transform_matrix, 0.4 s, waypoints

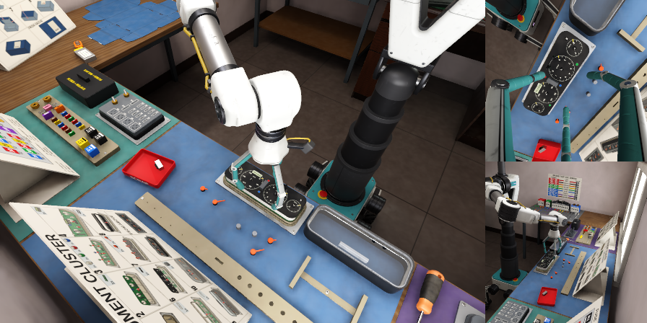R 478 -131 90, 0 0 -100, 100 5 0, 99, tips 0 -57 200, 48 28 199, -48 28 200. Base. Camera 811 62 684, -49 -38 -79, -62 78 0
matrix: -0.045 0.999 0.002 0.478 0.999 0.045 0.000 -0.131 -0.001 0.002 -1.000 0.090; gripper: 0.099; thumb: 0.000 -0.057 0.200; index: 0.048 0.028 0.199; middle: -0.048 0.028 0.200
base: 0.000 0.000 0.000

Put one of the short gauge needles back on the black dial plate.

matrix: -0.168 0.986 -0.002 0.526 0.986 0.168 0.000 -0.078 0.001 -0.002 -1.000 0.090; gripper: 0.063; thumb: 0.000 -0.037 0.200; index: 0.031 0.018 0.199; middle: -0.032 0.018 0.200
